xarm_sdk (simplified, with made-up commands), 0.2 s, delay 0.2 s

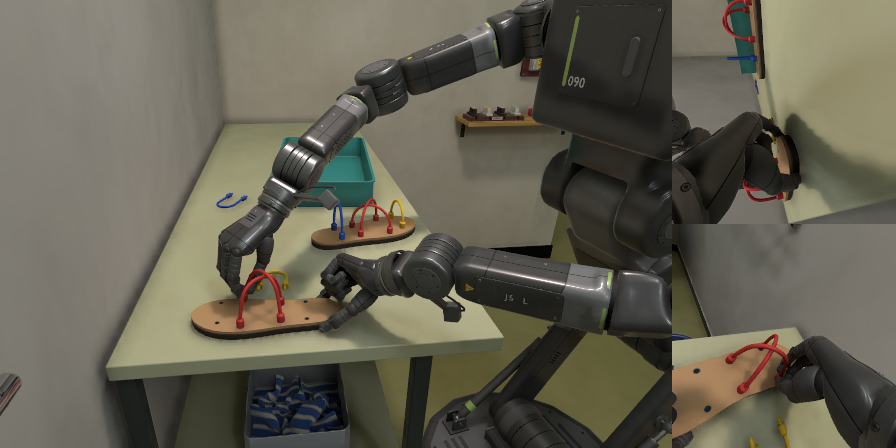R 636 -73 42, 12 5 -99, 89 43 13, 0, tips 15 42 123, 21 63 125, 4 50 125, -13 51 122, -27 53 109. L 521 -12 13, 76 -12 -64, 17 99 1, 38, tips 16 -12 124, 15 -85 126, 7 -45 62, -10 -43 56, -22 -41 51. Base. Camera 687 567 454, -28 -86 -42, -95 30 1
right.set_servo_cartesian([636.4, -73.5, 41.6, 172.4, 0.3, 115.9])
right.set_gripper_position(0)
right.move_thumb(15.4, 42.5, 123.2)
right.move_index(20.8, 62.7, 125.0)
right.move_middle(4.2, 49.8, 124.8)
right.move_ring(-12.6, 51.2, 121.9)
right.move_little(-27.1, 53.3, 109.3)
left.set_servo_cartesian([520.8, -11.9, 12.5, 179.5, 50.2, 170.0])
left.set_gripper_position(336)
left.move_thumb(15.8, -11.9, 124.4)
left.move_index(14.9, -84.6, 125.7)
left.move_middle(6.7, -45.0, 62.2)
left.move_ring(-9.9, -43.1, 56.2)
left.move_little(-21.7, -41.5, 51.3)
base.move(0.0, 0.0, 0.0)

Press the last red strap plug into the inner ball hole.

right.set_servo_cartesian([637.7, -76.5, 38.3, 172.8, 0.6, 115.9])
right.move_thumb(15.3, 46.0, 122.4)
right.move_index(20.8, 58.8, 124.1)
right.move_middle(4.3, 47.8, 123.8)
right.move_ring(-12.6, 51.6, 121.9)
right.move_little(-27.2, 53.1, 109.3)
left.set_servo_cartesian([521.1, -12.2, 11.9, 179.8, 50.2, 170.2])
left.set_gripper_position(200)
left.move_thumb(18.7, -31.4, 121.6)
left.move_index(16.3, -63.4, 123.5)
left.move_middle(6.7, -45.0, 62.1)
left.move_ring(-10.0, -43.3, 56.1)
left.move_little(-21.2, -41.0, 51.6)
